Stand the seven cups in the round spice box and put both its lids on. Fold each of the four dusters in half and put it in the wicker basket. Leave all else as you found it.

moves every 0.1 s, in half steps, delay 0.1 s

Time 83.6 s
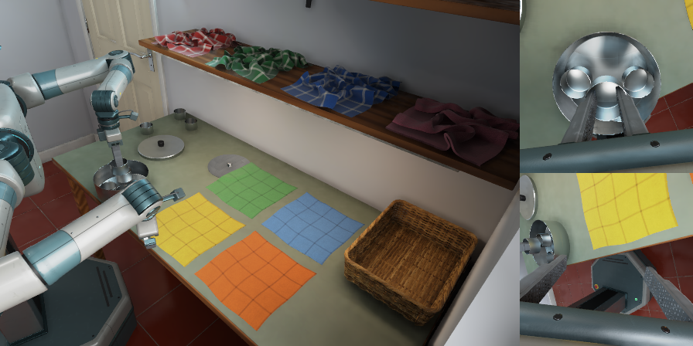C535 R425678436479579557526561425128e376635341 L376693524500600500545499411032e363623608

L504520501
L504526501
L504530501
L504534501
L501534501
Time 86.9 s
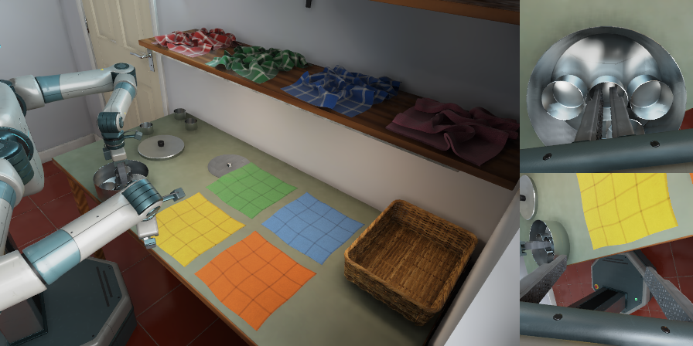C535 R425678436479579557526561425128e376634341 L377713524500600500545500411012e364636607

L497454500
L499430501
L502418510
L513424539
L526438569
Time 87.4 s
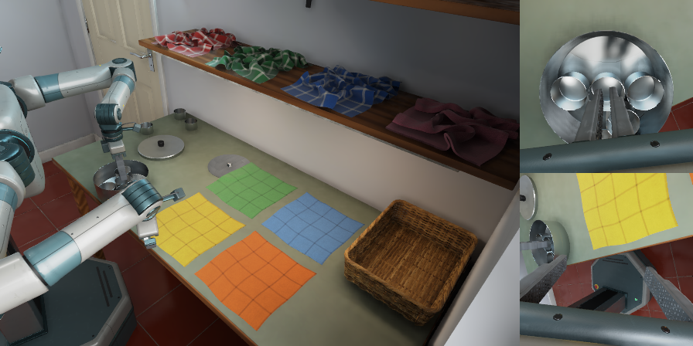C535 R425678436479579557526561425128e376636341 L377703524501600500545500411012e364630608

L533462595
L534482603
L532496605
L529500605
L530502608
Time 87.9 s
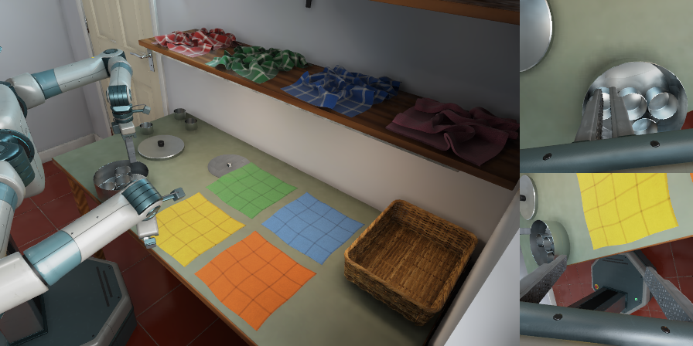C535 R425678436479579557526561425128e376636341 L384695542500600500545500411012e352626621

L530502608
L531504609
L532506607
L534508606
L536512603
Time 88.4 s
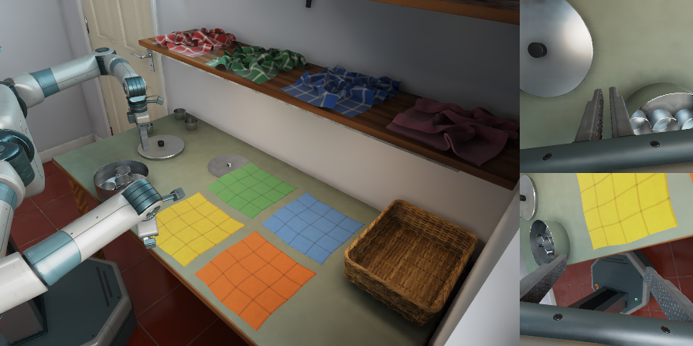C535 R425678436479579557526561425128e376636341 L390696563500600500545500411012e339629632

L536514603e467510522
L538516601e468506520
L536512603
L536508603501498499500
L536504603500492500500
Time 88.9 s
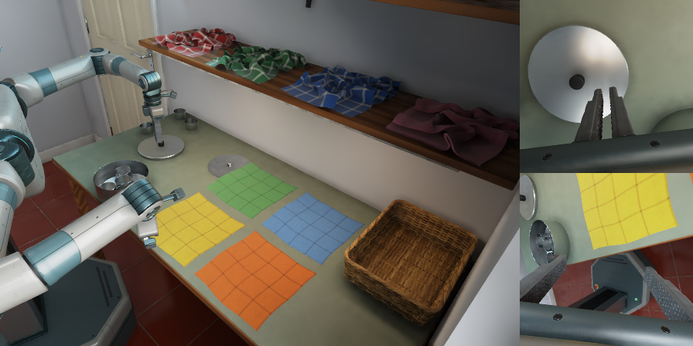C535 R425678436479579557526561425128e376636341 L399699587500600500545500411012e331631638

L536502603500486500500
L538500604501484499500
L538500604501482499500
L538500604501482499500
L536500603501480499500
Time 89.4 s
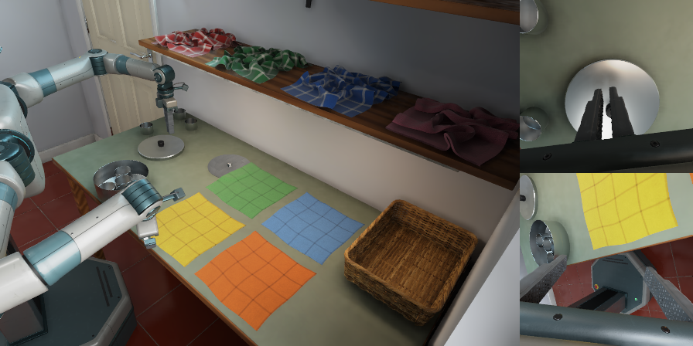C535 R425678436479579557526561425128e376636341 L408700609500600499553500415012e328632639

L536500603501482499500e519498491
L536498603501482499500
L536498603501482499500
L538500601501482499500
L533500595503482500500
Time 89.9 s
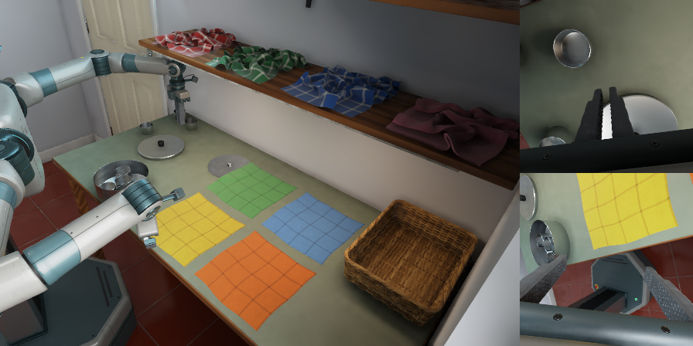C535 R425678436479579557526561425128e376635341 L416700632500600499564499423012e331632637

L530500583503484500500
L523498567503488497500
L518498549503492497500
L510498528
L503498511
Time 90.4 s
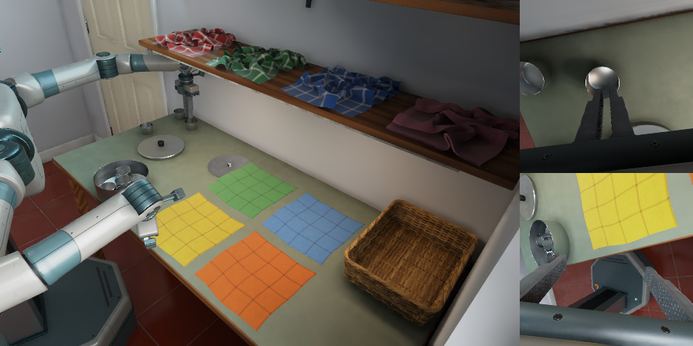C535 R425678436479579557526561425128e376635341 L422700649500600499572500430012e338633633

hold
L499498501500498500500
hold
L497498500
hold
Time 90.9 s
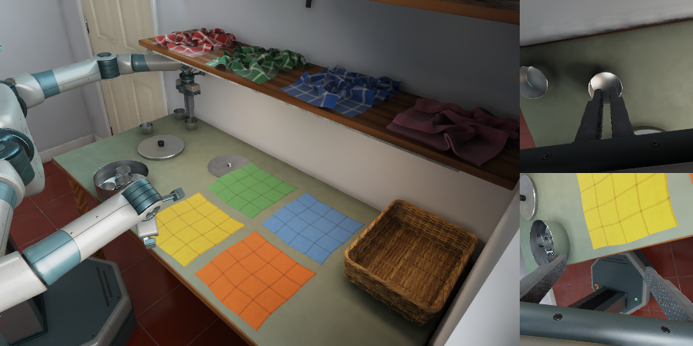C535 R425678436479579557526561425128e376635341 L423700650500600500573500431012e340633632

hold
hold
hold
L496498502
hold
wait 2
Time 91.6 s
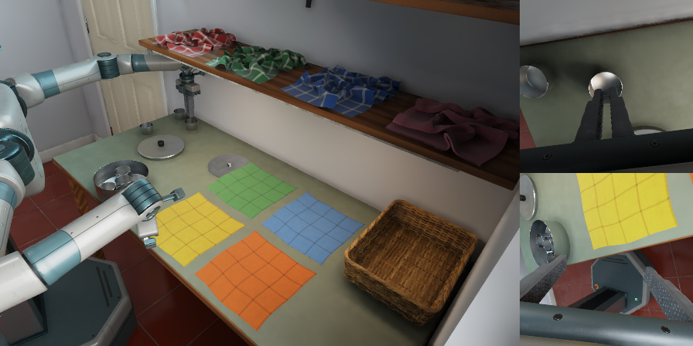C535 R425678436479579557526561425128e376635341 L423700650500600500573500432012e339634632

L499504501
L499514504
L497526506
L497536506
L497540503
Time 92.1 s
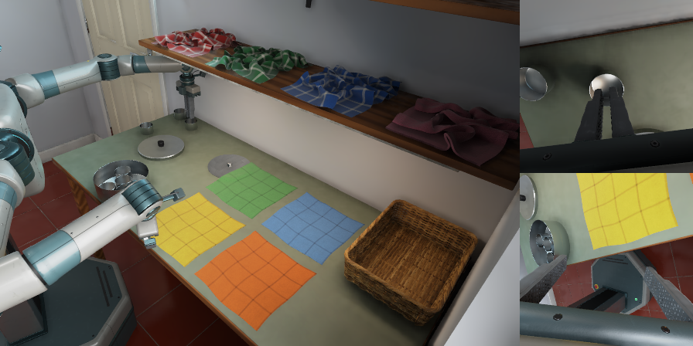C535 R425678436479579557526561425128e376635341 L423703651500600500573500432012e340635632

L497542500
L497538500e507516495
L497534500
L497528500
L497520500
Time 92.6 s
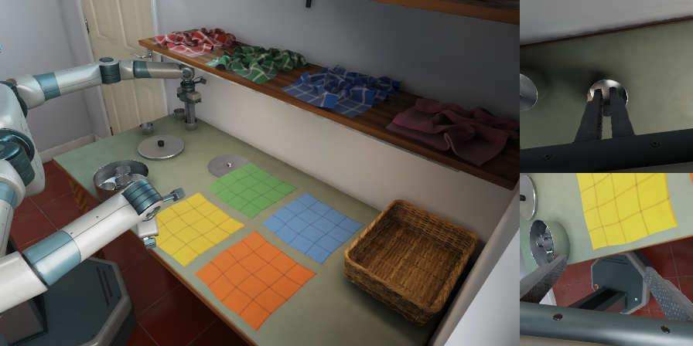C535 R425678436479579557526561425128e376636341 L423711651500600500573500432012e340639632

L497512500
hold
hold
L497498500500500500528
hold
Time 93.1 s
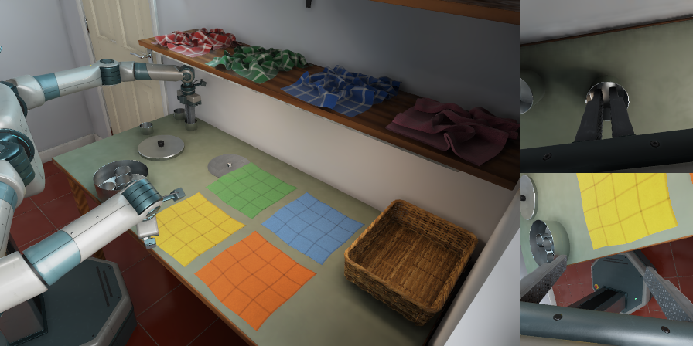C535 R425678436479579557526561425128e376636341 L423714651500600500573500432012e340640632

hold
hold
hold
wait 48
L498480493
L496464483
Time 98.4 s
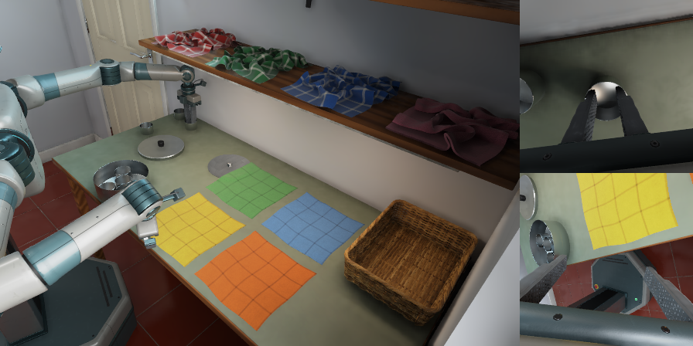C535 R425678436479579557526561425128e376636341 L423714651500600500573500432032e340640631

L495448466501502499500
L492448452500504500500
L488458438500508500500
L485472430500512500500
Re503500503 L482486422500516500500e485488511
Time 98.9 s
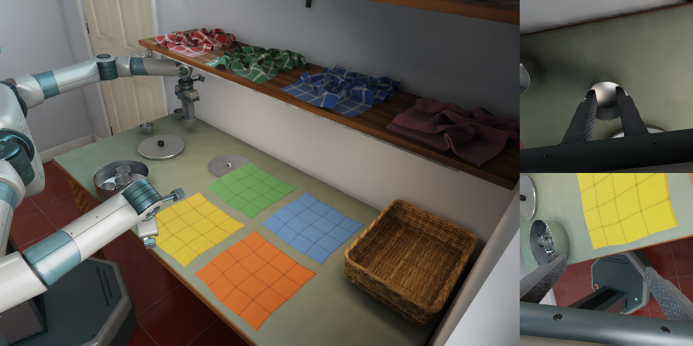C535 R425678436479579557526561425128e376636341 L422705642500600500571500429032e338636633

L479490416497516500500
L478492408497516500500
L477492403497516500500
L475494399500516500500
L472494397500516500500
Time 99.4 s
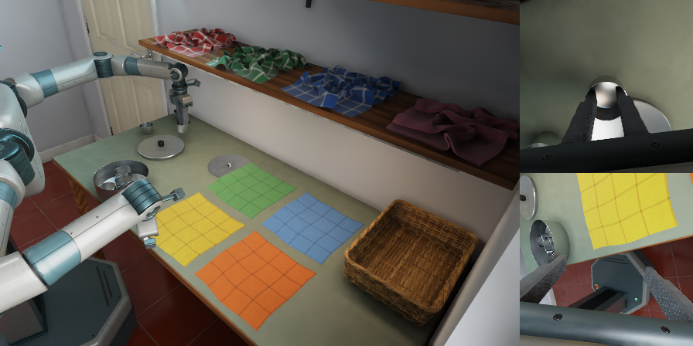C535 R425678436479579557526561425128e376636341 L418703623500600500562500421032e334634636

L471494395499518501500e507496495
L472494394499518501500e508494494
L473494395497516500500e514494491
L473494395497516500500e521494486
L475492399499516501500
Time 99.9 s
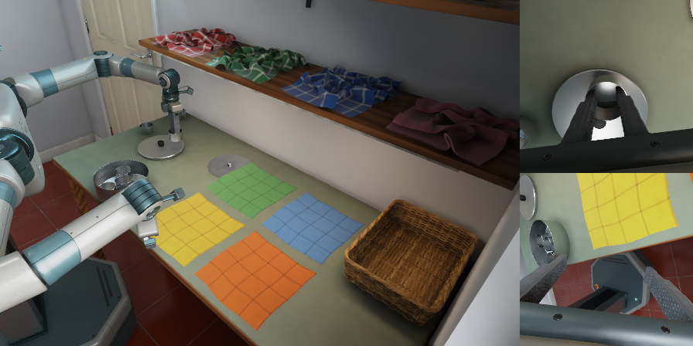C535 R425678436479579557526561425128e376635341 L413702601501600501552500414032e335633635

L477490401499514501500
L481484402
L482480403
L484476405
L484474405500502500500
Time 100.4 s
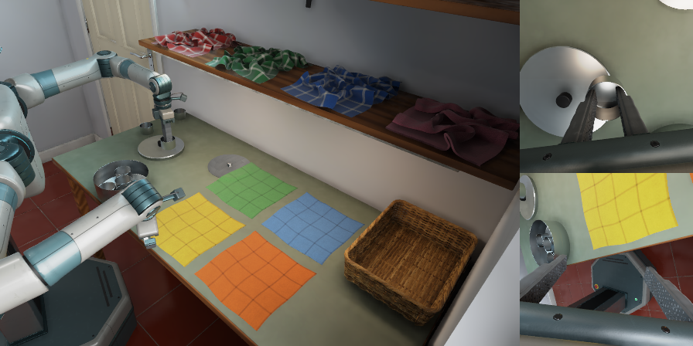C535 R425678436479579557526561425128e376636341 L409700579500600500545500411032e340631631

L484472405
L484472405
L480478406
L475482408497504500500e539486463
L471488409497510500500e539486460
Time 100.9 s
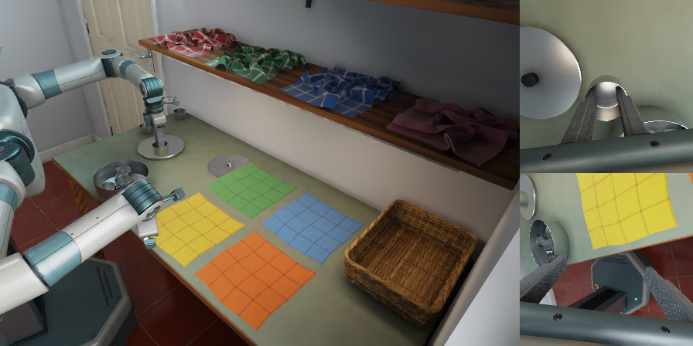C535 R425678436479579557526561425128e376636341 L406695559500600501545500410032e349628624

L470492411499518499500
L466496410500522500500
L464496408500524500500
L461496409499524501500
L459496411499524501500
